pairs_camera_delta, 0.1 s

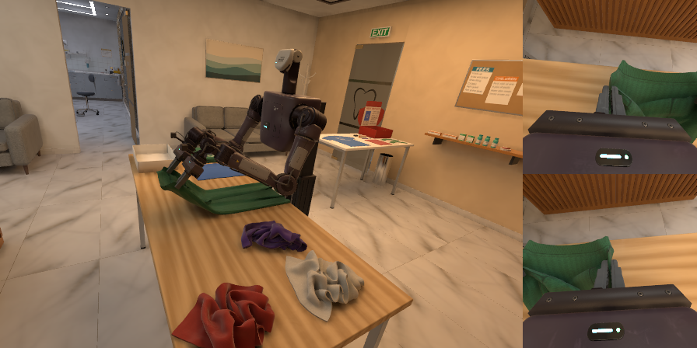R -432 -18 1179, -62 79 -3, -50 -36 79, 5. L -346 47 1039, -62 78 -2, -49 -37 79, 4. Base. Camera 1423, 11 -93 -36

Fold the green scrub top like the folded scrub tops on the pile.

R: position x=+24 y=-26 z=+3 rotation rx=-3.5 ry=-2.4 rz=+5.5 grip=-5 | L: position x=+24 y=-26 z=+3 rotation rx=-3.5 ry=-2.4 rz=+5.2 grip=-3 | base forward=+0 left=+0 turn_left=+0.0
